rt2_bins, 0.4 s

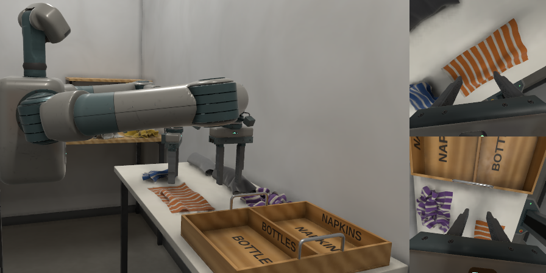R 596 -225 124, 0 1 -100, -100 0 0, 53. L 507 46 71, 0 1 -100, -42 -91 -1, 94. Base. Camera 47 -1274 445, 40 90 -16, 92 -40 4

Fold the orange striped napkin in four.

0 150 109 133 129 127 128 165 132 109 123 128 128 172 52 128 128 128
